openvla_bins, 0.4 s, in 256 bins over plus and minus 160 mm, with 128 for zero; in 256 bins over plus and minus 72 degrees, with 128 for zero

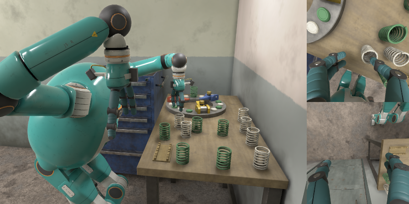R -80 45 567, 2 95 31, 17 -31 93, 126, tips 0 -75 146, 12 74 147, -12 74 147. L 129 21 1146, 2 95 32, 24 31 -92, 57, tips 0 38 146, 12 -36 147, -12 -36 147. Base. Camera 1287, -2 -95 -31

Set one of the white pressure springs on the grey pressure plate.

128 128 128 128 128 128 255 128 128 128 128 128 128 128 128 128 129 140 103 128 137 131 116 128 128 128 128 128 128 128 128 128 128 128 128
